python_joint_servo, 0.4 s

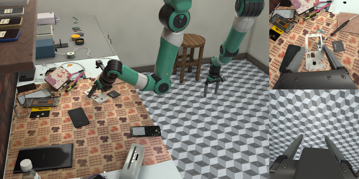R joints 25 19 36 0 -55 -25, 273 -327 533, 0 0 -100, 0 -100 0, 80. L joints 85 3 124 -144 106 -51, 166 499 835, 59 18 -79, 29 -96 0, 67. Torso joints 219. Base. Camera -910 804 1562, 76 -36 -54, -43 -90 0
right.servo_j([0.433, 0.328, 0.629, -0.002, -0.957, -0.432])
right.gripper.move(0.080)
left.servo_j([1.479, 0.044, 2.162, -2.506, 1.852, -0.888])
left.gripper.move(0.067)
torso.move(0.219)
base.move(0.000, 0.000, 0.000)

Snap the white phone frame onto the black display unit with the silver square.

right.servo_j([0.433, 0.331, 0.624, 0.000, -0.955, -0.433])
left.servo_j([1.473, 0.045, 2.162, -2.510, 1.851, -0.884])
left.gripper.move(0.058)
base.move(0.039, -0.036, 0.211)
